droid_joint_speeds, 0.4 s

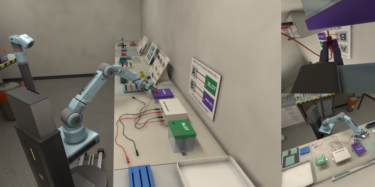R joints 11 46 -2 79 -103 78 -82, 666 -304 111, 6 -94 -34, 100 6 0, 11. Torso joints 362. Base. Camera -526 -983 749, 74 51 -44, 56 -83 -2

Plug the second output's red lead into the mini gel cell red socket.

[0.03, 0.07, 0.05, 0.08, -0.10, 0.00, 0.17, 1.00, 0.001, 0.000, 0.000, 0.000]
